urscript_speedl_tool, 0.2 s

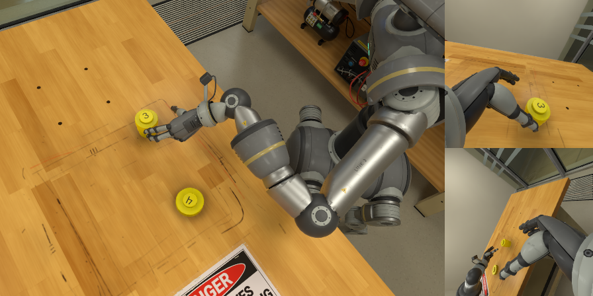R 169 553 850, -24 6 -97, -88 40 25, 81, tips 13 -10 103, 18 89 104, 3 90 105, -11 90 102, -24 88 86. L -58 703 441, -64 63 44, 57 0 82, 81, tips 13 11 103, 20 -89 104, 5 -89 105, -9 -33 56, -18 -32 50. Camera 1660, 12 88 47, 99 -14 0

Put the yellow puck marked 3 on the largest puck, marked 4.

speedl(in_tool([0.000, 0.000, 0.000, 0.00, 0.00, 0.00]), a=5) # right
rq_move(0) # right
set_thumb([0.000, 0.000, 0.000]) # right
set_index([0.000, 0.000, 0.000]) # right
set_middle([0.000, 0.000, 0.000]) # right
set_ring([0.000, 0.000, 0.000]) # right
set_little([0.000, 0.000, 0.000]) # right
speedl(in_tool([-0.001, 0.000, 0.003, 0.00, -0.04, 0.00]), a=5) # left
rq_move(0) # left
set_thumb([0.000, 0.000, 0.000]) # left
set_index([0.000, 0.000, 0.000]) # left
set_middle([0.000, 0.000, 0.000]) # left
set_ring([0.000, 0.000, 0.000]) # left
set_little([0.000, 0.000, 0.000]) # left
